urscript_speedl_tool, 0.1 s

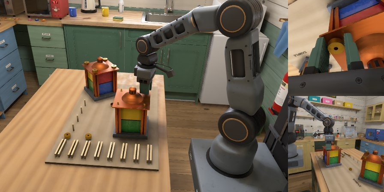R 30 472 839, 0 100 0, -27 0 -96, 28. Base. Camera 649, 3 52 86, 100 -5 0

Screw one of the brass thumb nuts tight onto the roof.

speedl(in_tool([0.000, 0.000, -0.004, 0.00, 0.00, -2.18]), a=5)
rq_move(179)
set_base([0.000, 0.000, 0.00])
